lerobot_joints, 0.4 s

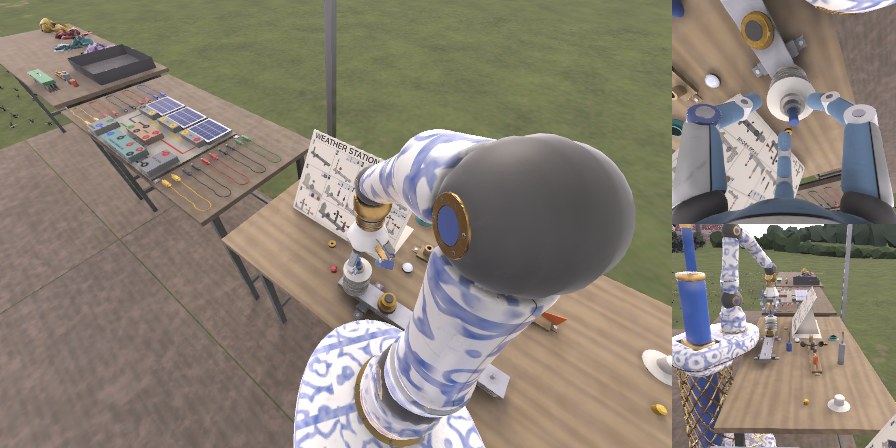R joints 11 -1 6 136 0 45 -72, 346 -24 180, 0 0 -100, 39 92 0, 59, tips 0 -37 146, 32 19 147, -32 20 147. Torso joints 585. Base. Head -14 50. Camera 14 133 755, 62 -16 -77, -25 -97 0
{"j1.pos": 11.2, "j2.pos": -0.9, "j3.pos": 6.1, "j4.pos": 135.5, "j5.pos": 0.3, "j6.pos": 45.4, "j7.pos": -72.4, "grip.pos": 42, "thumb_x.pos": 0.0, "thumb_y.pos": -37.0, "thumb_z.pos": 146.2, "index_x.pos": 32.4, "index_y.pos": 19.1, "index_z.pos": 146.7, "middle_x.pos": -32.4, "middle_y.pos": 19.5, "middle_z.pos": 146.7, "t1.pos": 585.2, "forward.pos": 0.0, "left.pos": 0.0, "turn_left.pos": 0.0, "pan.pos": -14.2, "tilt.pos": 50.3}

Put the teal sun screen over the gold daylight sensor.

{"j1.pos": 18.3, "j2.pos": -5.2, "j3.pos": -3.2, "j4.pos": 130.1, "j5.pos": -0.2, "j6.pos": 55.3, "j7.pos": -91.3, "grip.pos": 44, "thumb_x.pos": 0.0, "thumb_y.pos": -38.1, "thumb_z.pos": 146.1, "index_x.pos": 34.4, "index_y.pos": 20.2, "index_z.pos": 146.6, "middle_x.pos": -34.0, "middle_y.pos": 19.4, "middle_z.pos": 146.7, "t1.pos": 585.2, "forward.pos": -0.1, "left.pos": 0.0, "turn_left.pos": 0.0, "pan.pos": -14.1, "tilt.pos": 50.3}
